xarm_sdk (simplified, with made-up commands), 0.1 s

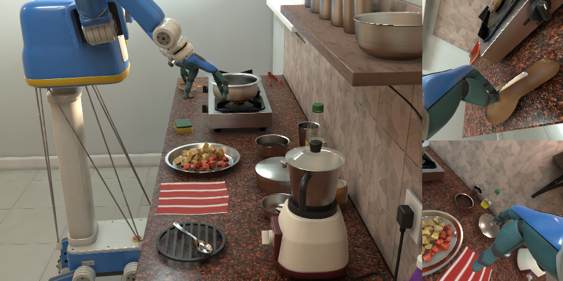R 401 -462 289, 0 0 -100, 100 0 0, 96, tips 15 -12 123, 21 106 124, 4 106 125. L 392 584 50, -6 22 -97, -97 -22 0, 0, tips 14 -42 124, 17 -50 125, 6 -44 66. Base. Camera 288 -1967 736, 8 93 -37, 100 -10 -3
right.set_servo_cartesian([401.4, -461.8, 288.9, -179.9, -0.1, 90.0])
right.set_gripper_position(850)
right.move_thumb(15.0, -12.0, 123.1)
right.move_index(21.2, 105.6, 124.3)
right.move_middle(4.0, 106.3, 125.3)
left.set_servo_cartesian([391.6, 584.1, 50.1, 179.7, 13.2, -77.2])
left.set_gripper_position(0)
left.move_thumb(14.0, -41.6, 124.4)
left.move_index(17.1, -50.4, 125.3)
left.move_middle(6.3, -43.7, 66.4)
base.move(0.0, 0.0, 0.0)

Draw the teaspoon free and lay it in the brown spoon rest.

right.set_servo_cartesian([401.1, -462.0, 288.7, -179.9, -0.1, 90.0])
left.set_servo_cartesian([391.6, 583.1, 35.8, 179.9, 15.6, -75.7])
left.set_gripper_position(4)
left.move_thumb(16.0, -48.4, 122.5)
left.move_index(17.9, -44.7, 123.1)
left.move_middle(6.3, -43.7, 66.3)
base.move(0.0, 0.1, 0.0)
